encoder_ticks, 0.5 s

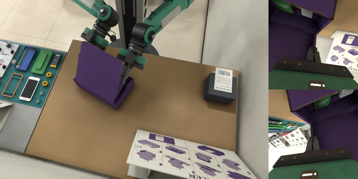R joints 0 10 -60 106 -58 -87 86, 432 -46 152, 83 -33 -45, 41 91 9, 2. L joints -18 14 -21 117 -15 -33 28, 487 148 155, 88 -19 -44, 18 98 -7, 2. Torso joints 902. Base. Camera 790 302 876, -36 -12 -93, -28 96 -2
2046,2157,1365,3258,1389,1055,3023,2,1843,2211,1807,3378,1874,1668,2368,2,902,0,0,2048

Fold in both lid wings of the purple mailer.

2043,2160,1336,3215,1317,1061,3080,1,1806,2193,1830,3346,1833,1788,2388,0,902,0,0,2048
